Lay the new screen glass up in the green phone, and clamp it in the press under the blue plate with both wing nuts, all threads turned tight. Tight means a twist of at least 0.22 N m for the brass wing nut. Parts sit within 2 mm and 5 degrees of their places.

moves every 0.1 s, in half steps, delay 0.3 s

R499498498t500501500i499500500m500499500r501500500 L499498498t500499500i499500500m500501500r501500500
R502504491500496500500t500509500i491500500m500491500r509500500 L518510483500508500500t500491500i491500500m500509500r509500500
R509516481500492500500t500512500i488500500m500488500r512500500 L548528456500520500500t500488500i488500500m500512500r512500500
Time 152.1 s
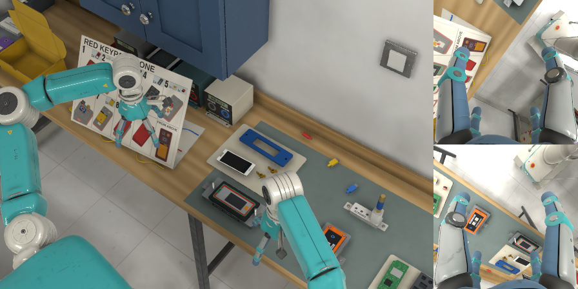C551 R525793414500600500432500573126t500427623i572500623m500572623r428500623e542750346 L437790502500600500567500426126t500573623i573500623m500427623r427500623e367749486

R515524473500488500500t500511500i489500500m500489500r511500500 L568540439500528500500t500489500i489500500m500511500r511500500
R517526470500488500500t500508499i491500499m500491499r509500499 L572542436500530500500t500491500i489500500m500511500r511500500
R513526472500486500500t500506500i497500500m500497500r503500500 L570544437500530500500t500494500i490500500m500510500r510500500
R513526472500486500500i496500500m500496500r504500500 L569544435500530500500t500495500i496500500m500504500r504500500e569506503
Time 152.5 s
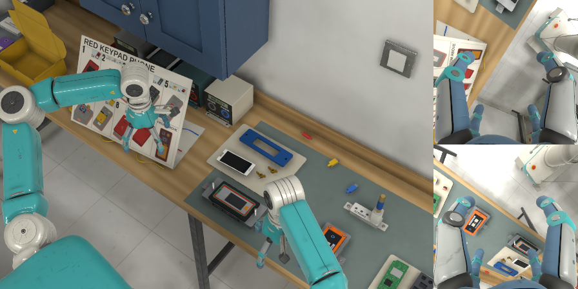C551 R526796412500600500429500570113t500437624i563500624m500563624r437500624e543751344 L444794496500600500560500420113t500563623i563500624m500437624r437500624e371750487

R515526471500488500500t500504501i485500500m500485500r515500500 L571542435499530498500t500495500i496500500m500504500r504500500
R515524471501488498500t500498500i498500500m500498500r502500500 L572542436499530498500t500501500i493500500m500507500r507500500
R515524473501488498500t500505500i489500500m500489500r511500500 L570544437499530498500t500488500i473500497m500527497r527500497
R515526473500488500500t500499499i506500499m500506499r494500499 L570542437500530500500t500498500i499500500m500501500r501500500
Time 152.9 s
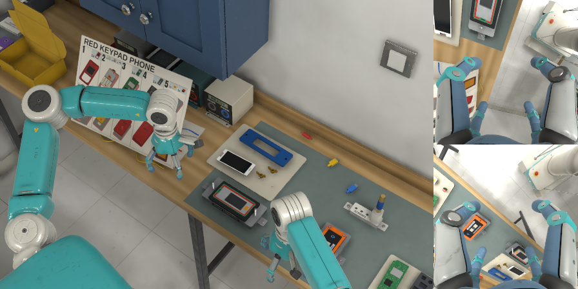C551 R529802406499600500422500563100t500444623i557500623m500557623r443500623e547755338 L460804482499600500540500408096t500555624i554500623m500446624r446500624e386752489

R515526471498486501500 L570542437500530500500t500488499i489500499m500511499r511500499
R515526471500486500500 L570544437501530498500t500503499i513500500m500487500r487500500
R515526471500488500500t500499500i504500500m500504500r496500500 L570544437501530498500
R515524471500488500500 L569542435500530500500t500506500i510500500m500490500r490500500e583524464
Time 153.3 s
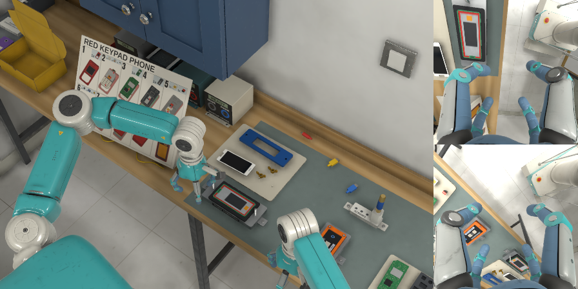C551 R533809400500600500417500555091t500446623i550500623m500550623r450500623e550758332 L475814468499600500518500402077t500549624i541500623m500459623r459500623e403756488

R515526471500488500500e506508471 L572542436500530500500e581524457
R515526471500488500500 L570542437500530500500
R513524472500486500500 L568544438499530498500
R515526471500486500500 L570544437499530498500
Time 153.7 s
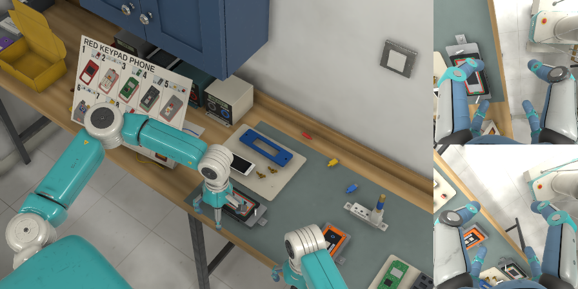C551 R536815394500600500412500547099t500444623i556500623m500556623r444500623e552762325 L491824455500600500495500400088t500551623i551500623m500449623r449500623e421762482

R511518478 L551530453500522500500
R504506491500496500500 L521512478
R498498499 L501500498501502498500
hold
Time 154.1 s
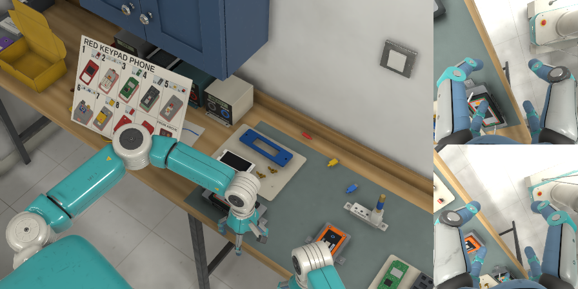C551 R540821388500600500407500538099t500444623i556500623m500556623r444500623e553764319 L506834441499600500473500404090t500552623i551500623m500449623r449500623e438769470

hold
hold
L498494499
R498494499 L498492499
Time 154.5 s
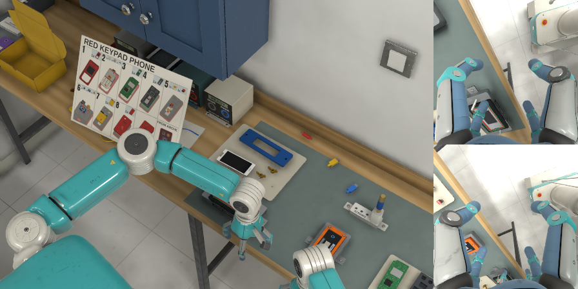C551 R540822387500600500407500537099t500444623i556500623m500556623r444500623e554764317 L507835440500600500471500404090t500552623i551500623m500449623r449500623e441770468

R498494499
hold
hold
B501500501
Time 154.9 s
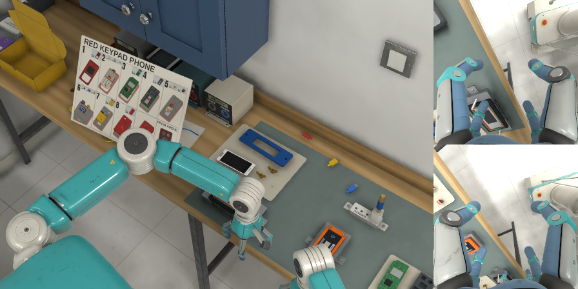C551 R540821387500600500407500537099t500444623i556500623m500556623r444500623e554764317 L507835440500600500471500404090t500552623i551500623m500449623r449500623e441770468

B508500508
B519500521
R501500504 B531501535
B543502548
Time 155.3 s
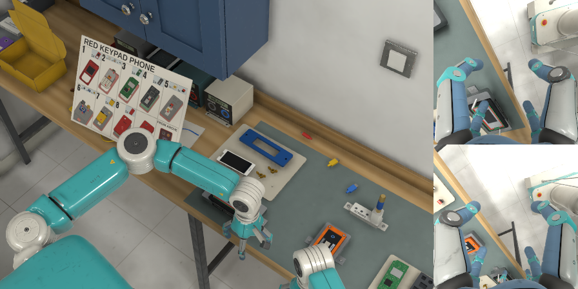C551 R540821388500600500407500537099t500444623i556500623m500556623r444500623e554764317 L507834440500600500471501404090t500552623i551500623m500449623r449500623e441770468

L499500502 B552504556
R501500504 B558505560
L499498502 B561507557
B562509551
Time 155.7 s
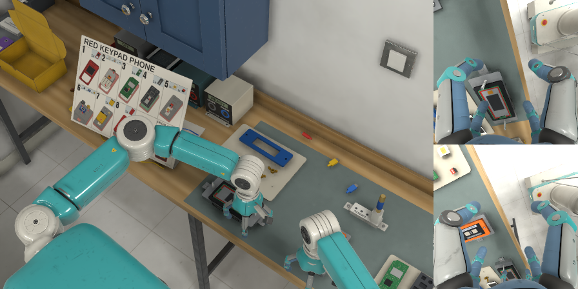C551 R547821412500600500403500526099t500444623i556500623m500556623r444500623e566764339 L508834461500600501483501402090t500552623i551500623m500449623r449500623e440770478

B560510543
B555511533
B546512524
L499496496500500500500 B536514513
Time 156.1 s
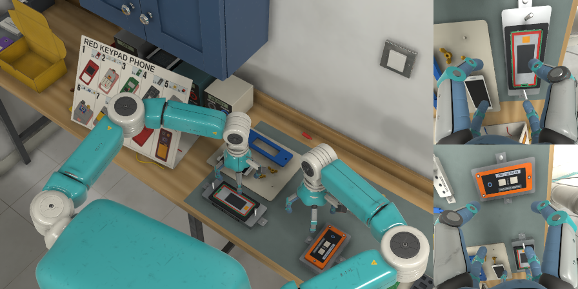C551 R551821458500600500400500503099t500444623i556500623m500556623r444500623e586764391 L502835497500600500505500400090t500552623i551500623m500449623r449500623e431770498

R500494492 L500494492 B525515499
B512516486
hold
R500494492
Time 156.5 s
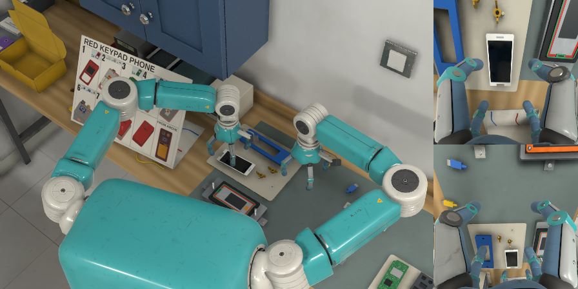C551 R550821487500600500400500490099t500444623i556500623m500556623r444500623e594764429 L497835519500600500518500402090t500552623i551500623m500449623r449500623e425770512

hold
hold
hold
hold
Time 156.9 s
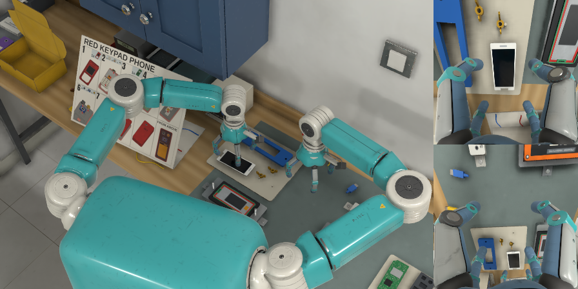C551 R553821483500600500400500494099t500444623i556500623m500556623r444500623e595764426 L501834517500600500514500401090t500552623i551500623m500449623r449500623e429770515

hold
hold
hold
L503524497 B500500500
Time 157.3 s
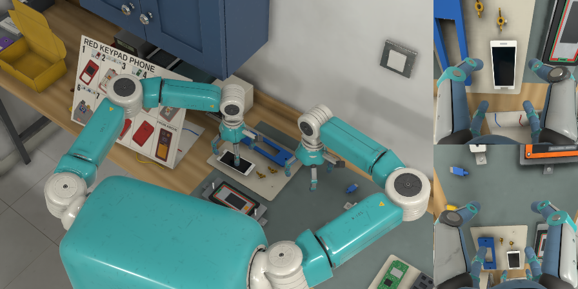C551 R552821484500600500400500493099t500444623i556500623m500556623r444500623e595764427 L500834518500600500515500401090t500552623i551500623m500449623r449500623e429770515

L506550498
L506554498
R502498499 L508548500
L504544499
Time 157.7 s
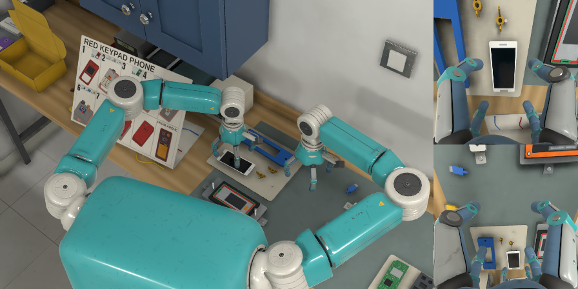C551 R552821484500600500400500493099t500444623i556500623m500556623r444500623e595764427 L500839517500600500516500401090t500552623i551500623m500449623r449500623e429771514

L501530496
R499496496 L499516498
L500504500
hold
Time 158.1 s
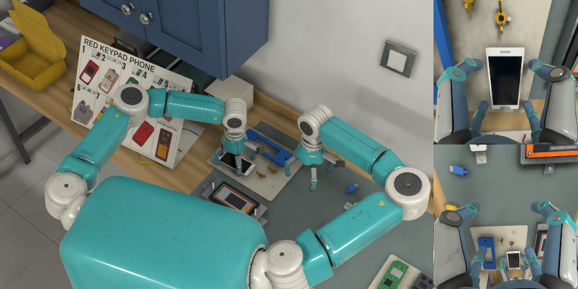C551 R552821484500600500400500493099t500444623i556500623m500556623r444500623e595764427 L502849518500600500516500401090t500552623i551500623m500449623r449500623e431778514

Lt500494500i496500500m500504500r504500500
Lt500487500i488500500m500512500r512500500
Lt500487500
Lt500491500i489500500m500511500r511500500
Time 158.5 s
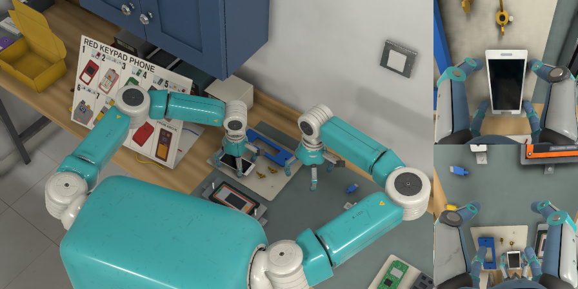C551 R552821484500600500400500493099t500444623i556500623m500556623r444500623e595764427 L502851518500600500515500401090t500552623i551500623m500449623r449500623e432780514

R498496501 Lt500500499i497500500m500502500r502500500
L496496499t500499499i496500499m500503499r503500499
hold
hold
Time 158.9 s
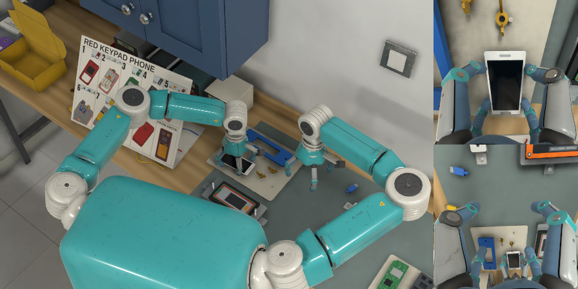C551 R552821484500600500400500493099t500444623i556500623m500556623r444500623e595764427 L502851518500600500515500401072t500542624i544500623m500457623r457500623e432780514

Lr503500500
hold
hold
R493508535 L499472498
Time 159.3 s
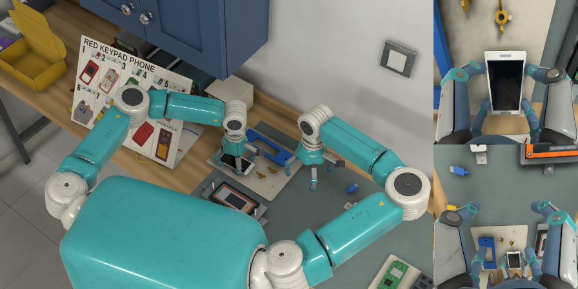C551 R552821484500600500400500493099t500444623i556500623m500556623r444500623e595764427 L502850518500600500515500401073t500543623i544500623m500457623r457500623e431779514

R487516572 L501446498
R482520586 L500428492
R481518582 L499426473500502500500
R476518577 L497448438500504500500
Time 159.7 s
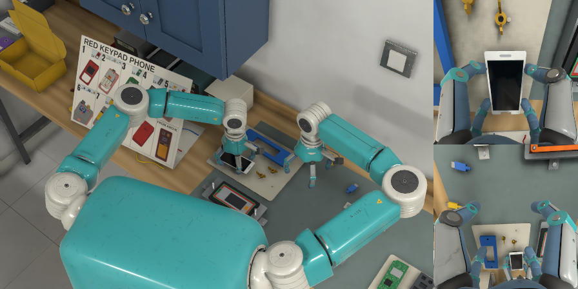C551 R552822490500600500400500493099t500444623i556500623m500556623r444500623e594765430 L502847518500600500515500401073t500543623i544500623m500457623r456500623e431778514

R469520575 L496478405500504500500
R461522569 L497494391500504500500
R451522563 L496498389500504500500
R441522558e430516553 L494504398
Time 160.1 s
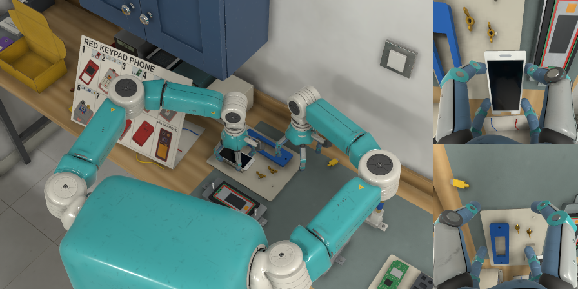C551 R547827508500600500400500493099t500444623i556500623m500556623r444500623e584770444 L501835509500600500513500401073t500543623i544500623m500457623r456500623e430770514

R435524556e423514551 L495516414498502501500
R432524554e417518546 L497538445e525514491
R439522548499500498500e415522538 L499554475500502500500
R462510529e444512522 L500536492i497501500m500502500r503501500
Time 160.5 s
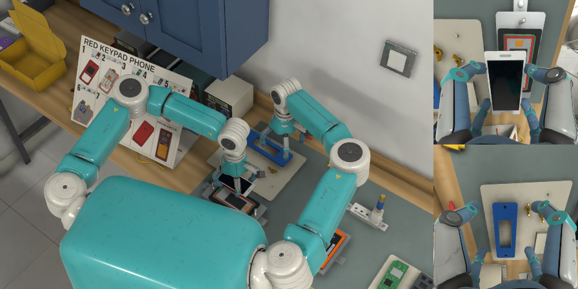C551 R536833522500600500400500493099t500444623i556500623m500556623r444500623e569774457 L500836486500600500511500401073t500543623i544500623m500457623r456500623e433768512

R486502508e481500505
R499496498e501498498
Li496501500r503501500
Li496501500r503501500
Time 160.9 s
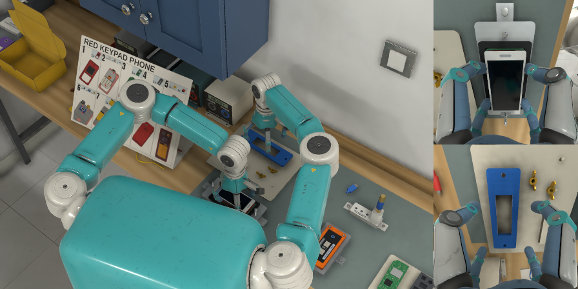C551 R526837531501600500400501493099t500444623i556500623m500556623r444500623e553778465 L500845481500600500510500401073t500543623i544500623m500457623r456500623e437772511

R499502498 L500498500i496501500r503501500
R500530500501500502500 L497504503i496501500r503501500
R501558502501498502500 L493510504i496501500r503501500
R501560502 L495510504i496501500r503501500
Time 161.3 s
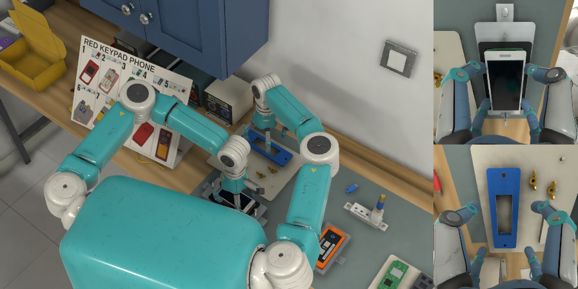C551 R526837531501600500400501493099t500444623i556500623m500556623r444500623e553778465 L500845481500600500510500400073t500543623i544500623m500456623r456500623e437772511

R500544500 L498506501i496501500r503501500
R499524498 Li496501500r503501500
Li496501499r503501499
Li496501499r503501499
